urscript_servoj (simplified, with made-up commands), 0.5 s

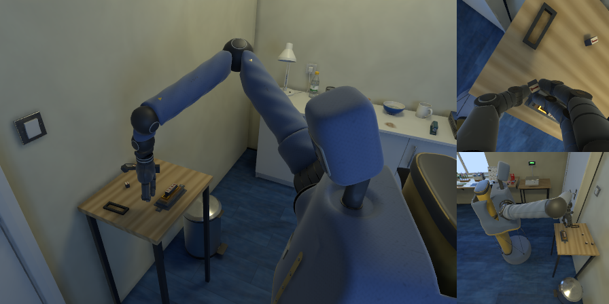R joints 131 45 -132 119 -70 12 -132, 690 -325 881, 9 -8 -99, 31 -95 11, 8, tips 0 -16 175, 15 19 178, -15 10 175. Torso joints 515. Base. Camera 216 491 1658, 16 -83 -54, -98 -21 2
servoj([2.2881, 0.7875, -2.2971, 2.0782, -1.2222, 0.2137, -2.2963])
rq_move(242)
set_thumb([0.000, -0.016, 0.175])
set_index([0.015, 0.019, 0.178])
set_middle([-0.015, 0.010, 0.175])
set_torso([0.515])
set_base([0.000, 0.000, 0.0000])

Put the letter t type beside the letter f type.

servoj([2.3318, 0.9162, -2.2598, 2.2143, -1.2205, 0.0309, -1.4850])
rq_move(255)
set_thumb([0.000, -0.010, 0.173])
set_index([0.015, 0.010, 0.175])
set_torso([0.514])
